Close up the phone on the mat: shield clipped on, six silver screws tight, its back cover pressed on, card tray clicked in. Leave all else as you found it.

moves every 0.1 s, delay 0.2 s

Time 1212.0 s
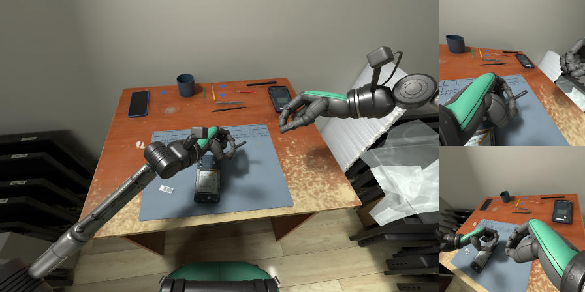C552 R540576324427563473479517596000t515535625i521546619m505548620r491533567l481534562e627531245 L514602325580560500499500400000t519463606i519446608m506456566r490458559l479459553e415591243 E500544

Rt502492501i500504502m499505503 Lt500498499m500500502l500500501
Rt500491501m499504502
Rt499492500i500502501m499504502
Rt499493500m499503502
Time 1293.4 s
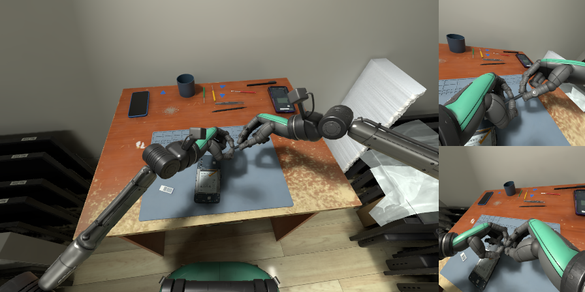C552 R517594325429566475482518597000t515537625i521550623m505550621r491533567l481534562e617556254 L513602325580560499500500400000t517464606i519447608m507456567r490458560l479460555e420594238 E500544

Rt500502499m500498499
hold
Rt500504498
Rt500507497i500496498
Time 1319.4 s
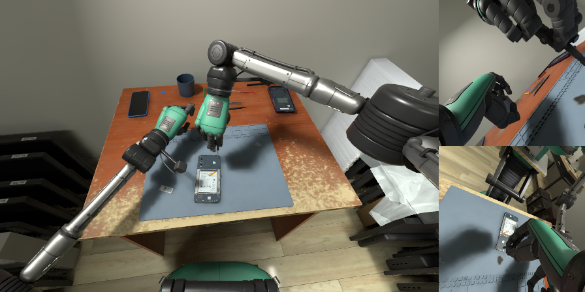C552 R502597330501599513472512405000t513538624i521551624m505552621r491533567l481534562e567545296 L478605358527564572461576448010t517471607i518435608m506457574r490460566l479460560e413591239 E500544

hold
hold
hold
hold
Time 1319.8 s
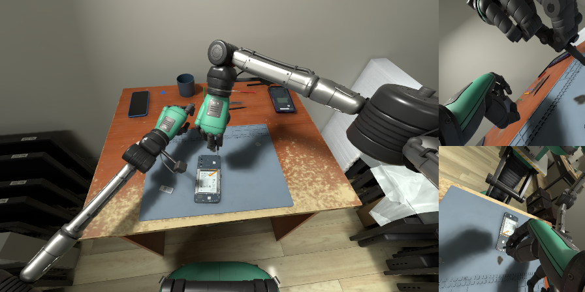C552 R502597330501599513472512405000t513538624i521551624m505552621r491533567l481534562e567545296 L478605358527564572461576448010t517471607i518435608m506457574r490460566l479460560e413591239 E500544

hold
hold
hold
hold
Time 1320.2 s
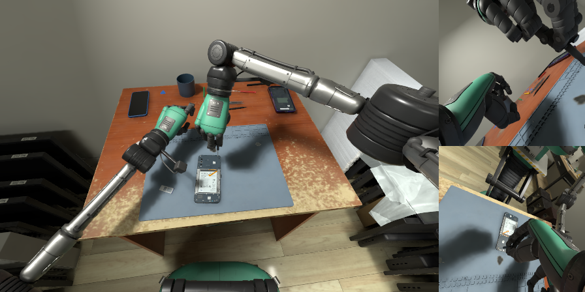C552 R502597330501599513472512405000t513538624i521551624m505552621r491533567l481534562e567545296 L478605358527564572461576448010t517471607i518435608m506457574r490460566l479460560e413591239 E500544

hold
hold
hold
hold
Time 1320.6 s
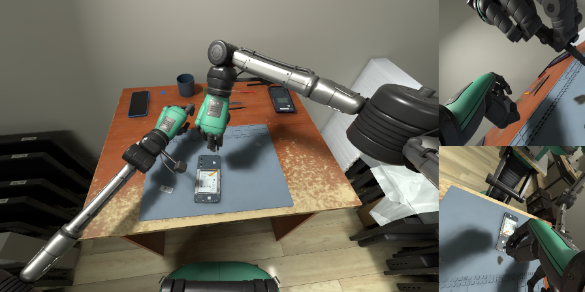C552 R502597330501599513472512405000t513538624i521551624m505552621r491533567l481534562e567545296 L478605358527564572461576448010t517471607i518435608m506457574r490460566l479460560e413591239 E500544

hold
hold
hold
hold
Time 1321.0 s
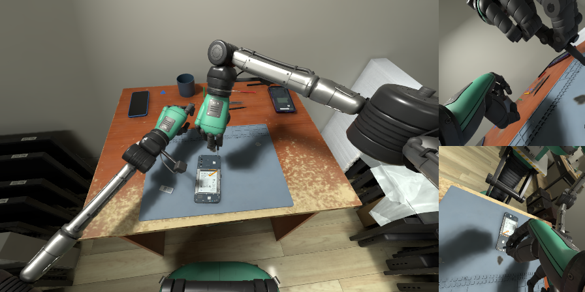C552 R502597330501599513472512405000t513538624i521551624m505552621r491533567l481534562e567545296 L478605358527564572461576448010t517471607i518435608m506457574r490460566l479460560e413591239 E500544

hold
hold
hold
hold
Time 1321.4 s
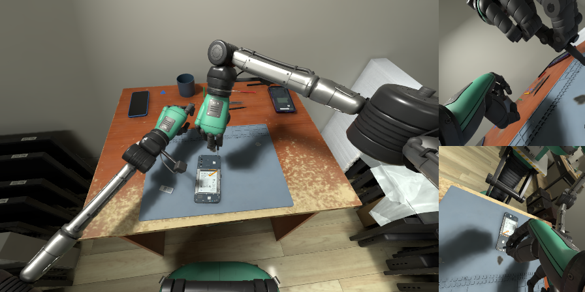C552 R502597330501599513472512405000t513538624i521551624m505552621r491533567l481534562e567545296 L478605358527564572461576448010t517471607i518435608m506457574r490460566l479460560e413591239 E500544

hold
hold
hold
hold
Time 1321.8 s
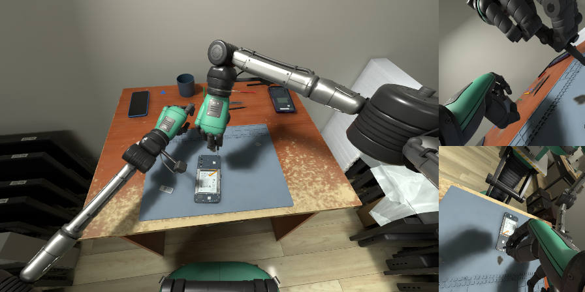C552 R502597330501599513472512405000t513538624i521551624m505552621r491533567l481534562e567545296 L478605358527564572461576448010t517471607i518435608m506457574r490460566l479460560e413591239 E500544

hold
hold
hold
hold
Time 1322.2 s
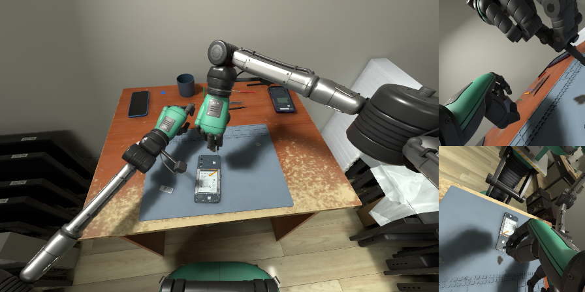C552 R502597330501599513472512405000t513538624i521551624m505552621r491533567l481534562e567545296 L478605358527564572461576448010t517471607i518435608m506457574r490460566l479460560e413591239 E500544

hold
hold
hold
hold
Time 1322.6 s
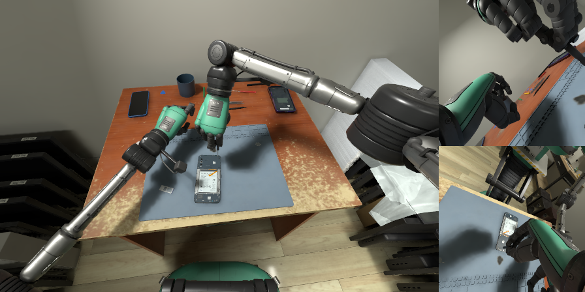C552 R502597330501599513472512405000t513538624i521551624m505552621r491533567l481534562e567545296 L478605358527564572461576448010t517471607i518435608m506457574r490460566l479460560e413591239 E500544

hold
hold
hold
hold
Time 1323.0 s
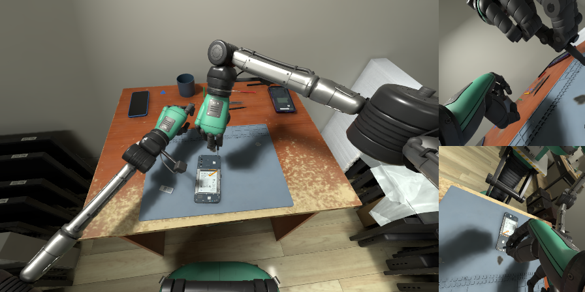C552 R502597330501599513472512405000t513538624i521551624m505552621r491533567l481534562e567545296 L478605358527564572461576448010t517471607i518435608m506457574r490460566l479460560e413591239 E500544

hold
hold
hold
hold
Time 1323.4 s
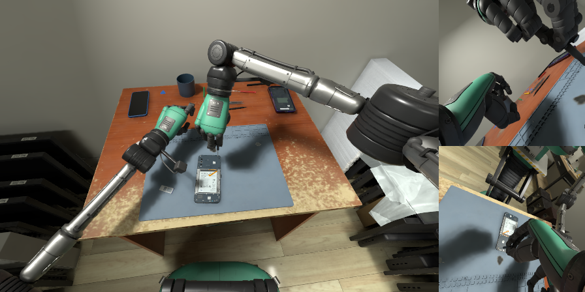C552 R502597330501599513472512405000t513538624i521551624m505552621r491533567l481534562e567545296 L478605358527564572461576448010t517471607i518435608m506457574r490460566l479460560e413591239 E500544

hold
hold
hold
hold
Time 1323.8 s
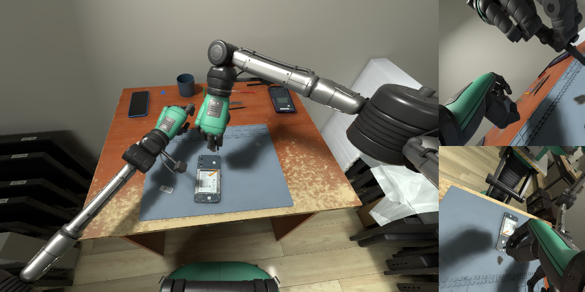C552 R502597330501599513472512405000t513538624i521551624m505552621r491533567l481534562e567545296 L478605358527564572461576448010t517471607i518435608m506457574r490460566l479460560e413591239 E500544

hold
hold
hold
hold
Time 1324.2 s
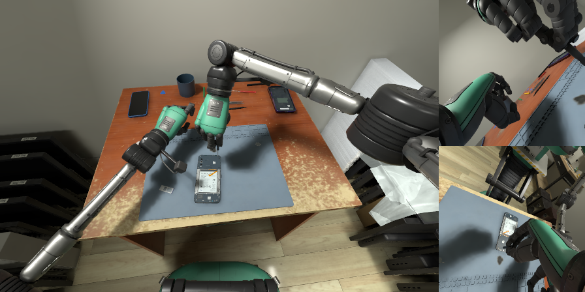C552 R502597330501599513472512405000t513538624i521551624m505552621r491533567l481534562e567545296 L478605358527564572461576448010t517471607i518435608m506457574r490460566l479460560e413591239 E500544

hold
hold
hold
hold
